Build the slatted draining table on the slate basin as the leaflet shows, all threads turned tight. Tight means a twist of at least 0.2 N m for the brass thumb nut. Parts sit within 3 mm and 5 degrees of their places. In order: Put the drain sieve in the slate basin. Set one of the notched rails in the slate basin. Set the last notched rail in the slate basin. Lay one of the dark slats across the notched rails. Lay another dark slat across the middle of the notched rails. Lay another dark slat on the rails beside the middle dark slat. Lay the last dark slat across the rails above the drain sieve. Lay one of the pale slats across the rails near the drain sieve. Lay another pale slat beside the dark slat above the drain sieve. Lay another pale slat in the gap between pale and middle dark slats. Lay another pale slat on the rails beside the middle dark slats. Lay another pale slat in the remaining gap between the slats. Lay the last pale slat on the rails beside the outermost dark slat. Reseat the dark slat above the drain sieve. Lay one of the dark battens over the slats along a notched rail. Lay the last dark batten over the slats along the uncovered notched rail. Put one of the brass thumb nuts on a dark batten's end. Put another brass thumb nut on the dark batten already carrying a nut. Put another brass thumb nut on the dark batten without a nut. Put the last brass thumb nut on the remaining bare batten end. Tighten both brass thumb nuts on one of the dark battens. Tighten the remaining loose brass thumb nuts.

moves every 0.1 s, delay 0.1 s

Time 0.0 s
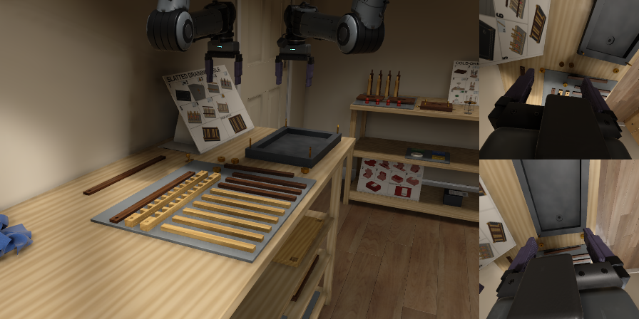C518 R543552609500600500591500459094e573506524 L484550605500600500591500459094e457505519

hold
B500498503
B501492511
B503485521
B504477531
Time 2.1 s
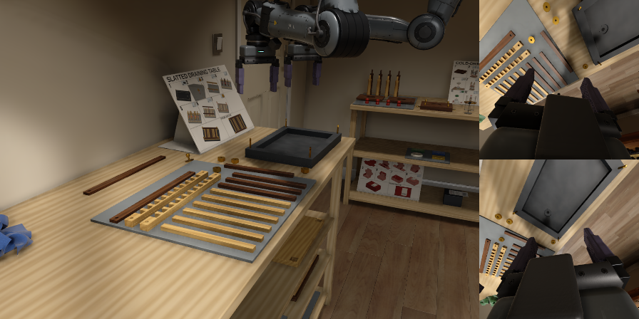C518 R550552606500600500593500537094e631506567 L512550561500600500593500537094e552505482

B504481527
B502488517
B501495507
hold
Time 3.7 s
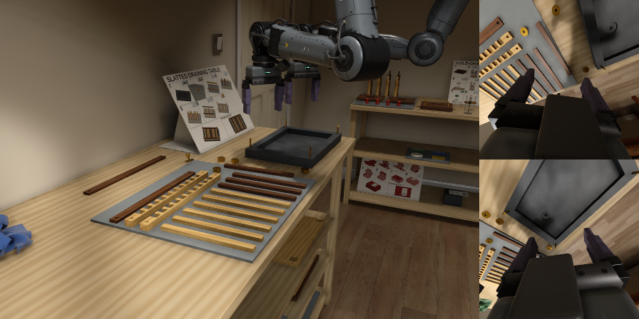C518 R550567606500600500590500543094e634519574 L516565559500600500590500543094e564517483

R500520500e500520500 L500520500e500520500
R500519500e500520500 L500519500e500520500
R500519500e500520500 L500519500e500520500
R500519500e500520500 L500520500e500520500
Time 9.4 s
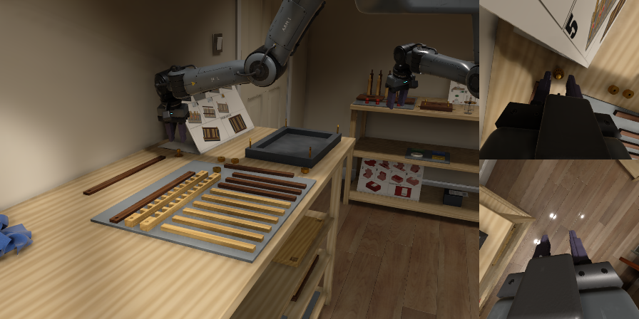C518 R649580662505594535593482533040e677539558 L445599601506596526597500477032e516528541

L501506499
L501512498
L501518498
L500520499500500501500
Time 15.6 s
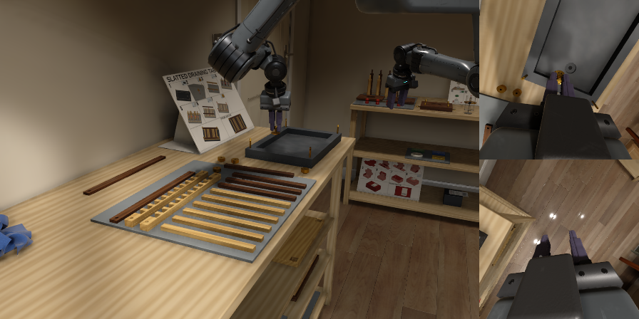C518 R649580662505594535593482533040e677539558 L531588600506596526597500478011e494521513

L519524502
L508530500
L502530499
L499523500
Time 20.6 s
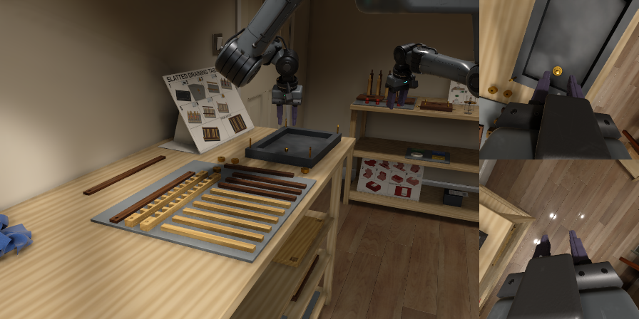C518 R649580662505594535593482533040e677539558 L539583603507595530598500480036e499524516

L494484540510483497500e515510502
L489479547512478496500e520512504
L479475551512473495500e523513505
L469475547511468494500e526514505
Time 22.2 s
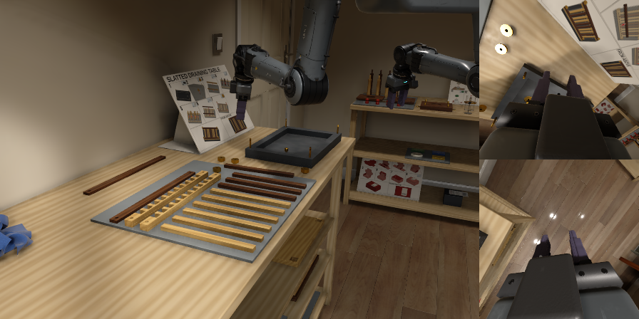C518 R649580662505594535593482533040e677538558 L498582616490598520496480598036e541539524

L500501498
hold
hold
L500500500500500500497
L499500496499499499500
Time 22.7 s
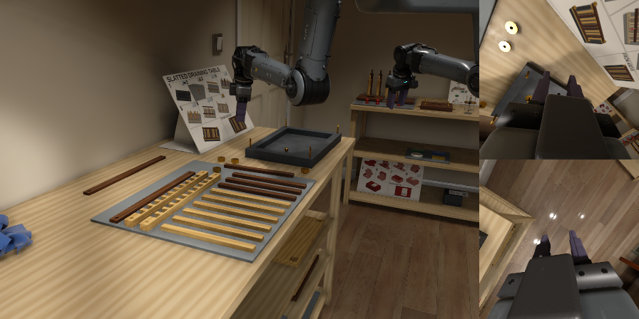C518 R649580662505594535593482533040e677538558 L498583615491598518493481598036e542539524

L496501491499497499500
L492502482500494499500
L489503473499492498500
L485503463499489497500
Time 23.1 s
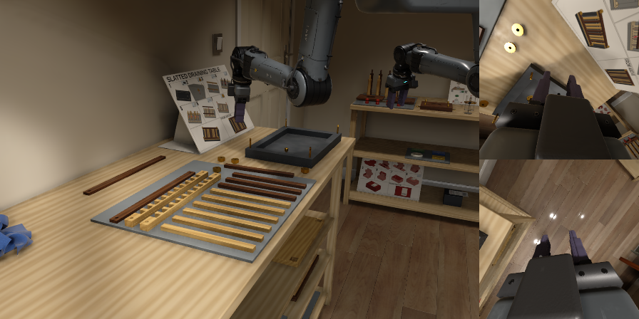C518 R649580662505594535593482533040e677538558 L496583611492598517488482598033e543540522

L481503456498486497500
L479505451498484497500
L479505451498484497500
L480504451498484497500
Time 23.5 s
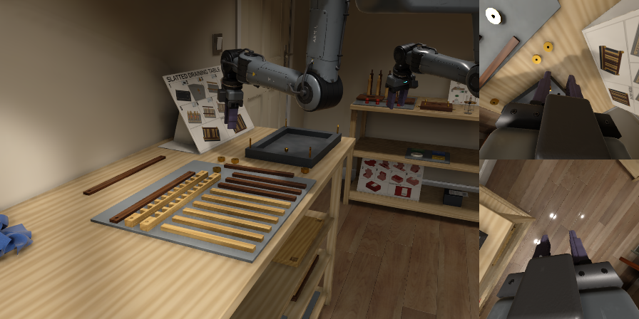C518 R649580662505594535593482533040e677538558 L489584592493599514468485593033e549540514

L479504451498485497500
L479505451498485497500
L479504451497484497500
L479504451497484498500
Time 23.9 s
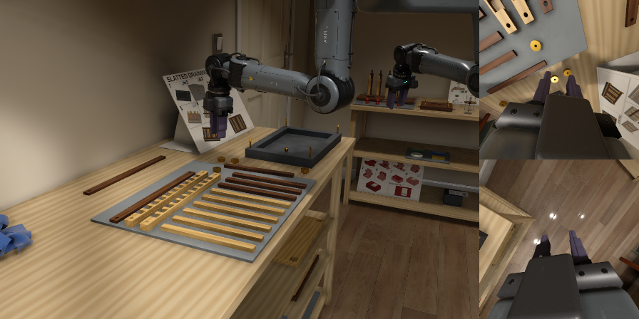C518 R649580662505594535593482533040e677538558 L480587570496599510446489583033e555540510

L479504451497484498500
L479505451497484498500
L479504452497485498500
L479504451497485498500
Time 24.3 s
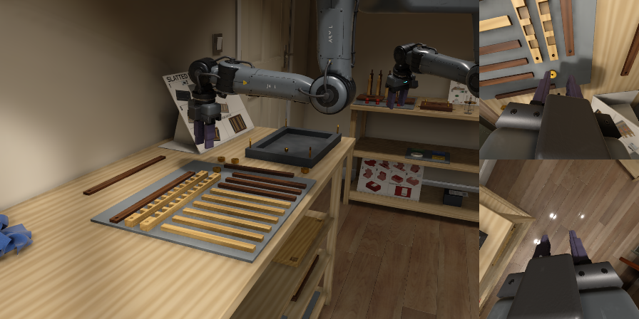C518 R649580662505594535593482533040e677538558 L471588548497600506427494568033e556540509

L479504451497485499500
L479504451497485499500
L479503452498487499500
L480503455498491499500
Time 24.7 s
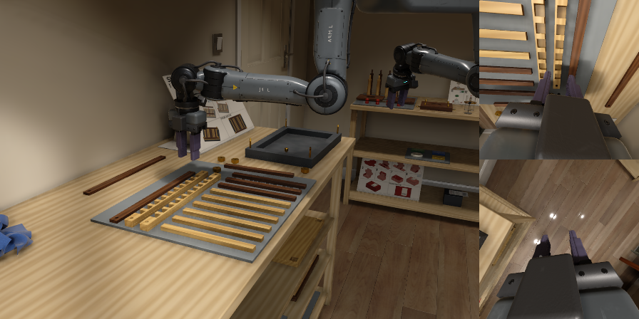C518 R649580662505594535593482533040e677538558 L463590526500600501413499549033e551540508

L483505460498495500500
L488513472
L493520483
L497519493
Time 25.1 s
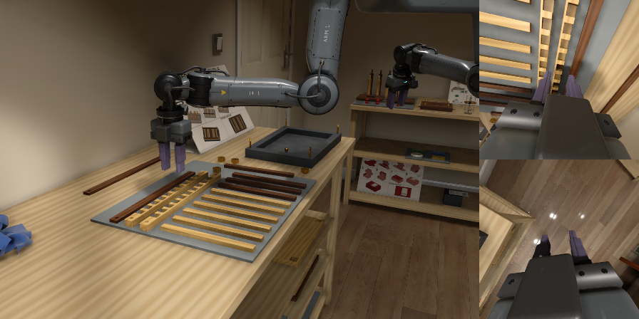C518 R649580662505594535593482533040e677538558 L456593509500600500409500541033e546540508

L499513498
L500506500500500500500
hold
hold
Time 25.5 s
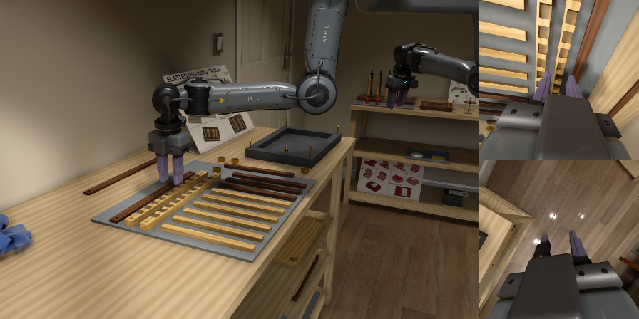C518 R649580662505594535593482533040e677538558 L455599507500600500409501541033e545540509

L500506500
L500513501
L500519501
L500522500
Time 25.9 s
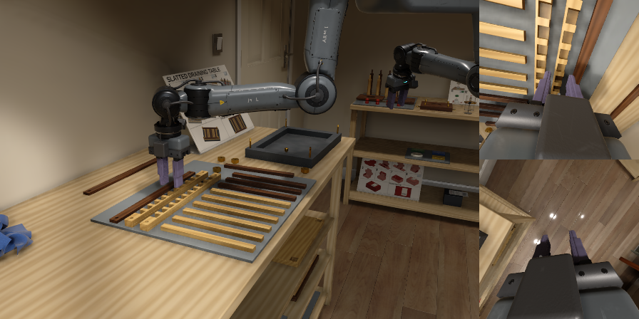C518 R649580662505594535593482533040e677538558 L455602507500600500409501541033e545540510

L500518500
L500511500
L500505500
hold
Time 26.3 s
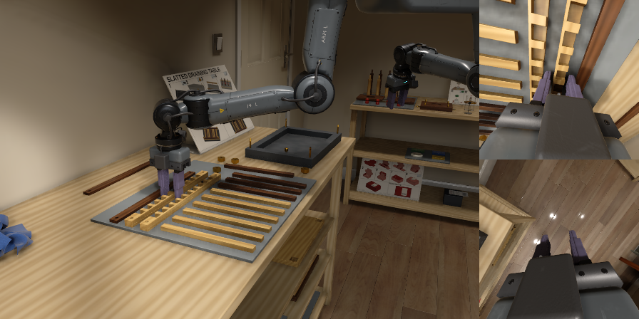C518 R649580662505594535593482533040e677538558 L455610507501600500409501541033e544540511

L500500501
hold
L500500500501500501467
hold
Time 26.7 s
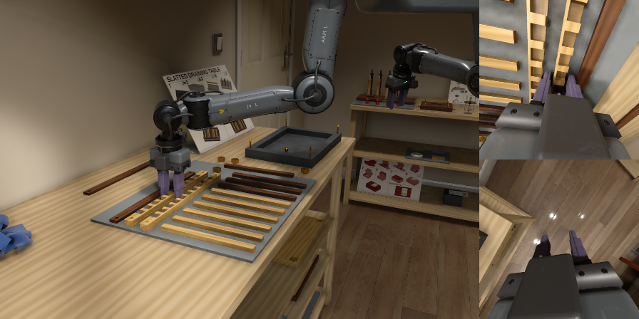C518 R649580662505594535593482533040e677538558 L455610507500600500409501541033e544540511

L500500500500500500500
hold
hold
hold
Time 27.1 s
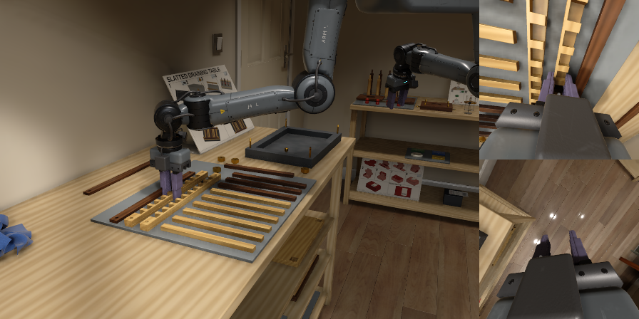C518 R649580662505594535593482533040e677538558 L455610507500600500409500541022e544540512

L500499500
L500495500
L500490500
L500481500
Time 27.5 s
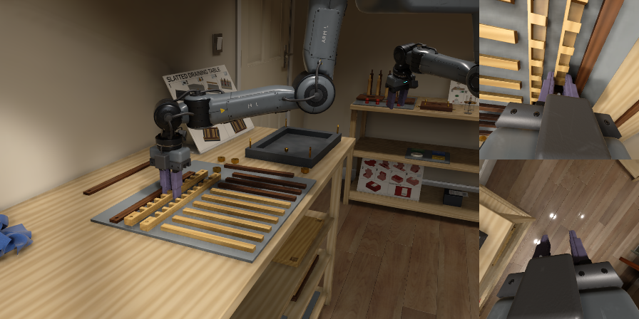C518 R649580662505594535593482533040e677538558 L455609507500600500409500541021e544540511

L500472501
L502463504500503500500
L505460509500508499500
L511470519500516499500
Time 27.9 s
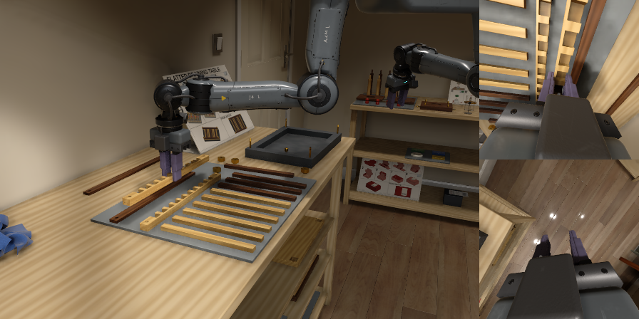C518 R649580662505594535593482533040e677538558 L456595508499600500410499544021e546540509

L516483529500522500500
L521494535500527500500
L522499537500529500500
L522500538500530499500
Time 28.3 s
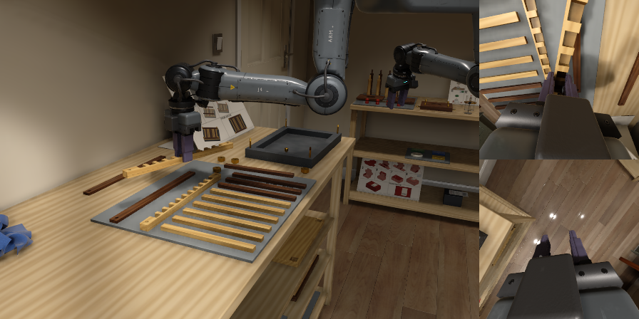C518 R650580662505594535593482533040e677538558 L463589521500600500432500573021e551540508

L522500538500530499500
L521500538501529500500
L522500538501529500500
L522500538501530501500
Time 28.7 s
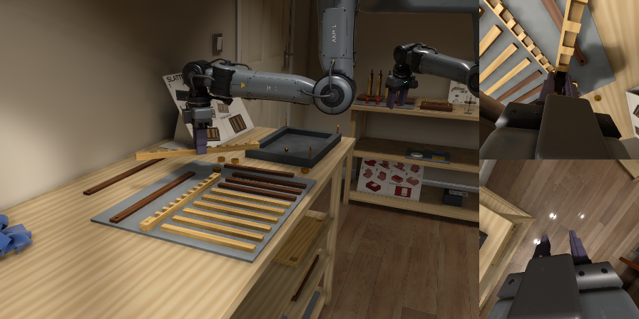C518 R649580662505594535593482533040e677538558 L472589538500600500471500596021e557540507

L521500538501530502500
L521500538501529501500
L521499538501529501500
L521499539501530501500
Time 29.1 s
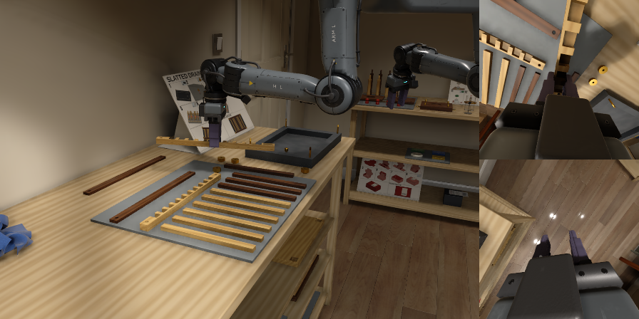C518 R649580662505594535593482533040e677538558 L482589556498600501516499599021e559540506

L522500538501530501500
L522500538500529501500
L522500538500529500500
L521500538500530500500
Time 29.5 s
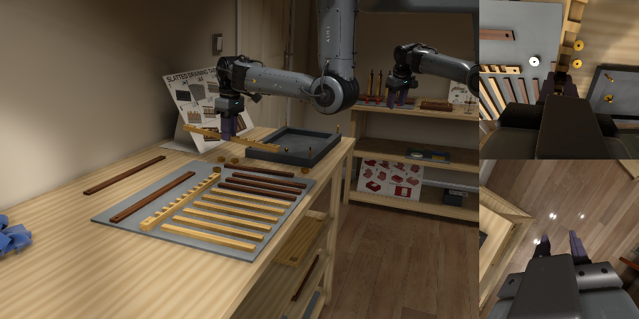C518 R649580662505594535593482533040e677538558 L491589573497600502559500581021e556540507

L522500538500530500500
L522500538500529500500
L522499538500529500500
L522499538500530500500
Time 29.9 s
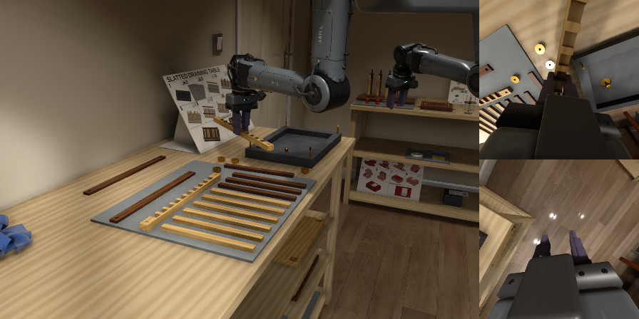C518 R649580662505594535593482533040e677538558 L500589590498600503589500546021e552540514

L522500537500529500500
L522500538499529501500
L522500538499529501500
L522499538499530500500
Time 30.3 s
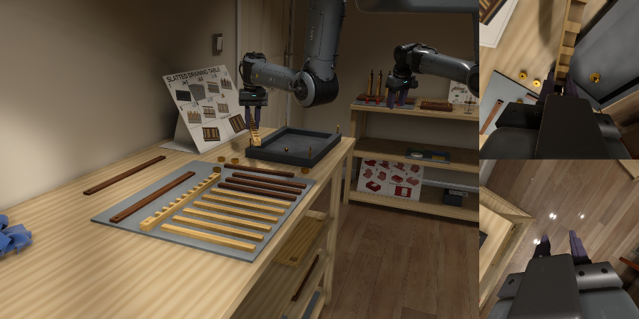C518 R649580662505594535593482533040e677538558 L510589607498600503600502502021e547539524

L523499539499529499500
L525499542499525499500
L525500543499521499500
L521503537499512500500
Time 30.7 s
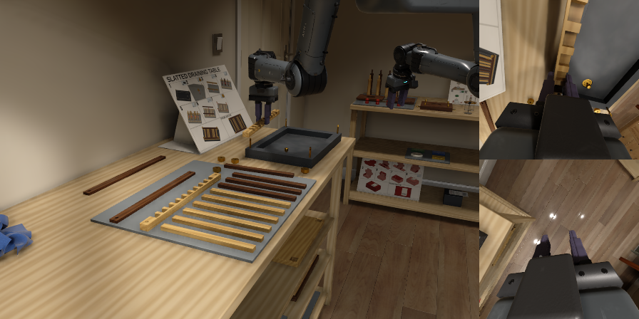C518 R649580662505594535593482533040e677538558 L520589625500600501592501461021e543536538

L516507528
L509510515500500500500
L504510505
L501506501
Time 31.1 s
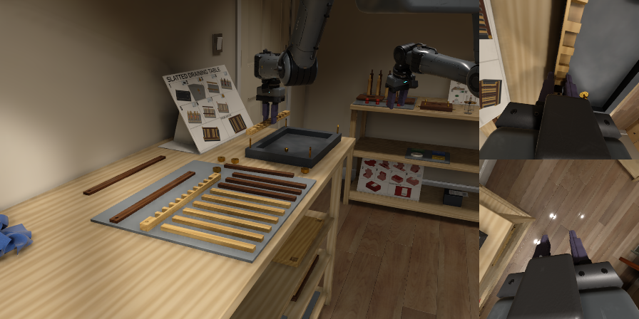C518 R649580662505594535593482533040e677538558 L526592636500600500589500455021e538530549

hold
hold
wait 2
L500501499
L499501499
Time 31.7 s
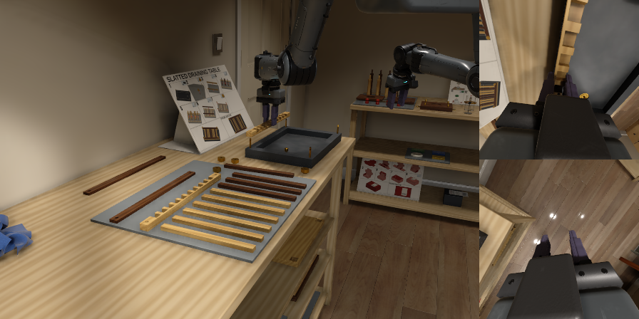C518 R649580662505594535593482533040e677538558 L526593636500600500589500455021e538530549

L499502499
L500503500
L500504500
L500504500
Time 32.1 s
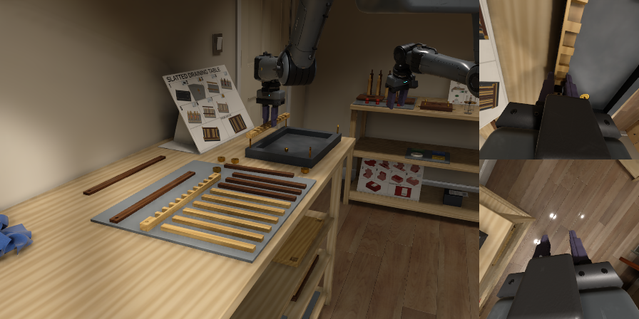C518 R649580662505594535593482533040e677538558 L526594635500600500589500455021e538530549

L500505500
L500506500
L500505500
L500505500
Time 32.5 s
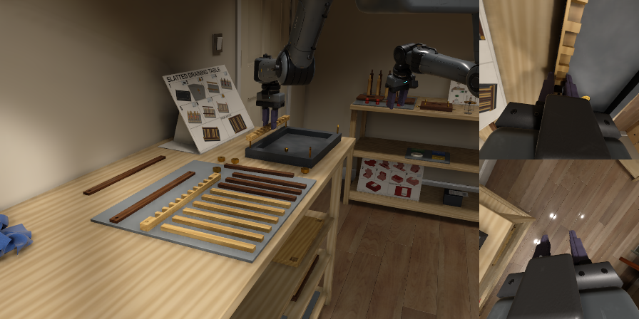C518 R649580662505594535593482533040e677538558 L526597635500600500589500455021e537530549

L500505500
L499505500
L499505500
L500506500
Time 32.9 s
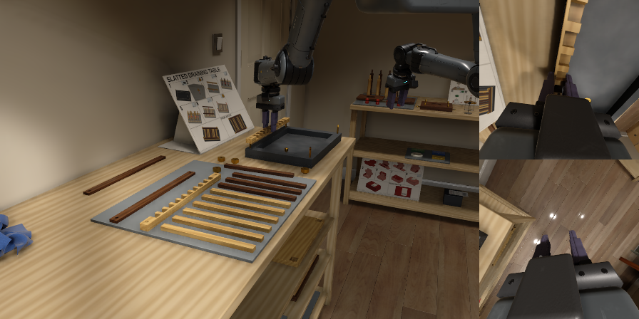C518 R649580662505594535593482533040e677538558 L526599635500600500589500455021e536530549

L500506499
L500505500
L500505500
L500506500
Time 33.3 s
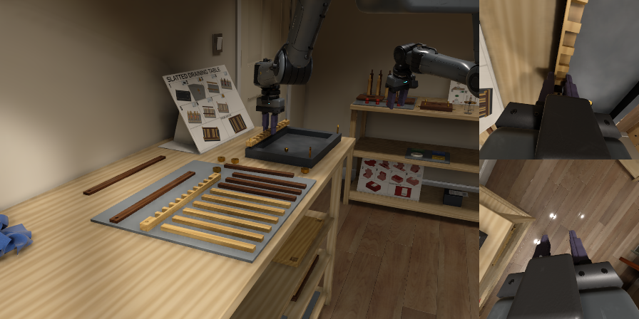C518 R649580662505594535593482533040e677538558 L526602635500600500589500455021e535530549

L500505500
L500504500
hold
hold
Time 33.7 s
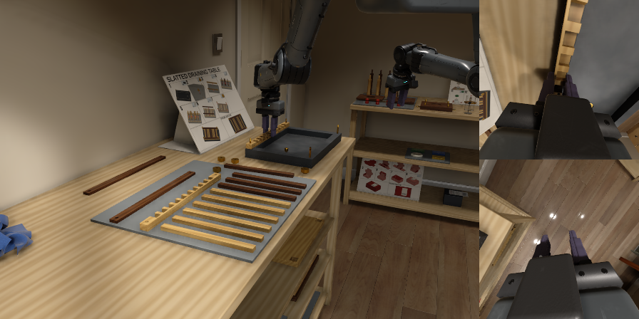C518 R649580662505594535593482533040e677538558 L526604635500600500589500455021e535529550

L500500500500500500513
hold
hold
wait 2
L500497500
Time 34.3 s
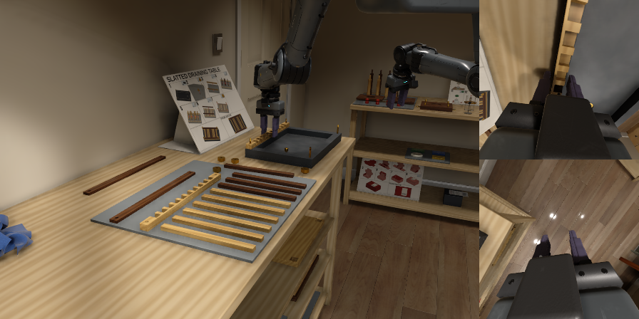C518 R649580662505594535593482533040e677538558 L526604635500600500589500455034e534529550

L500493500
L499486498
L497478496
L491476488
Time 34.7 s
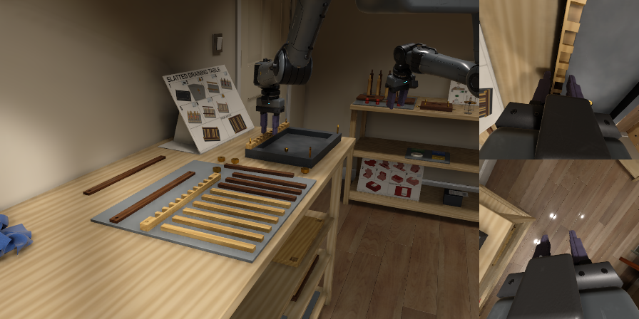C518 R649580662505594535593482533040e677538558 L526600635500600500589500455034e535530549

L482479476
L475487465499499500500
L471496459
L469500458500499500500
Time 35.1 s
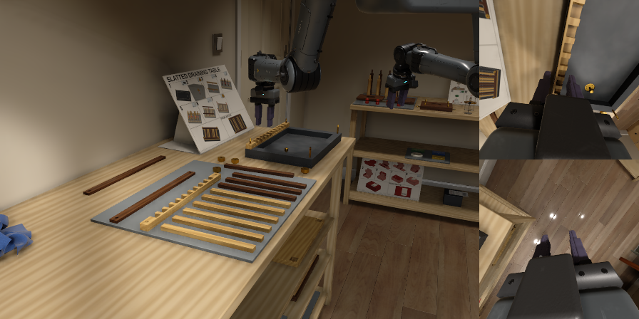C518 R649580662505594535593482533040e677538558 L519591625500600500590500456034e540534541

L468501457500498500500
L468500457
L469500457499499500500
L469501457499499500500e509503488
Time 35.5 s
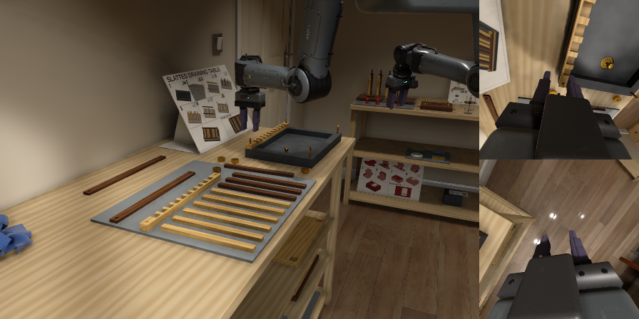C518 R649580662505594535593482533040e677539558 L505591606500600501590500457034e545538530

L468501457e508502491
L468500458500499500500e507502492
L469500458500498500500e505501494
L469500458e503501496
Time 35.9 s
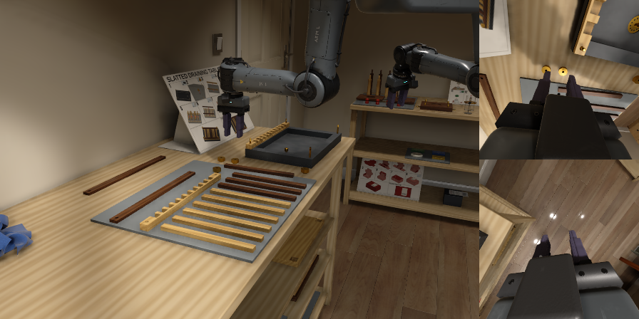C518 R649580662505594535593482533040e677539558 L491591587500600500591500459034e549539525

L469500458499499501500e500501497
L469500457499499501500e497500499
L468499457500498500500e494500500
L468499458e491500500
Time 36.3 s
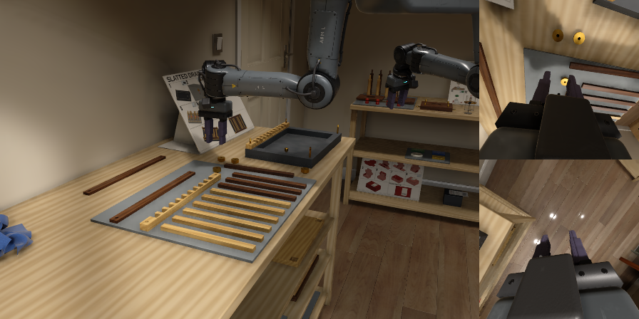C518 R649580662505594535593482533040e677539558 L478591567500600500592500460034e549539524

L468500458e486500500
L468500458499499501500e483500498
L469499458499498501500e481499497
L469500457e478499495
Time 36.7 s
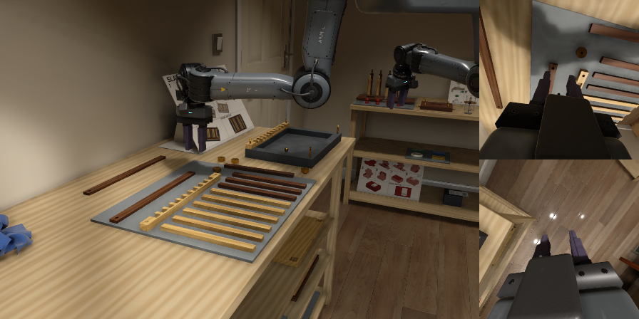C518 R649580662505594535593482533040e677539558 L464591548500600500593500462034e544539525

L468500457500499500500e476498492
L468500458500498500500e474497489
L469500458
L469499457
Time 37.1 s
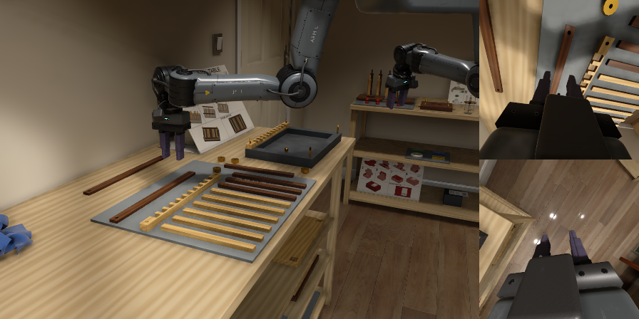C518 R649580662505594535593482533040e677539558 L451591529500600500593500464034e533538521

L469499457500499500500
L469500458500498501500
L469500457
L469499457499499500500
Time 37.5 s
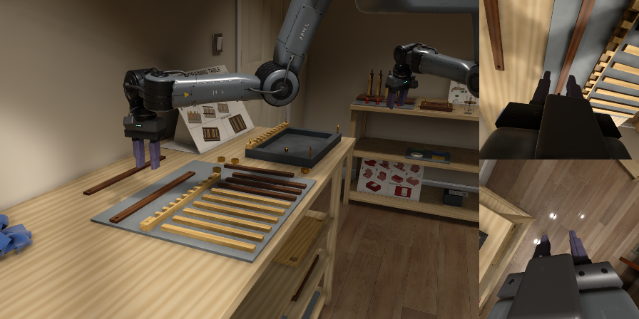C518 R649580662505594535593482533040e677539558 L437592510500600501594500466034e520536512

L469499458
L472499462500499501500
L477500468500499501500
L484500478500499500500
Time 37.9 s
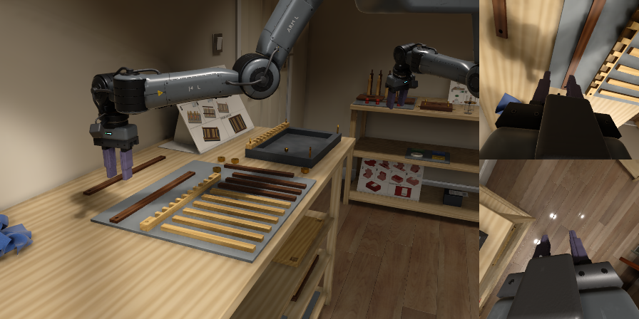C518 R649580662505594535593483533040e677539558 L424591491500600500594500467034e507529499

L490499486
L494500493
hold
L500500500
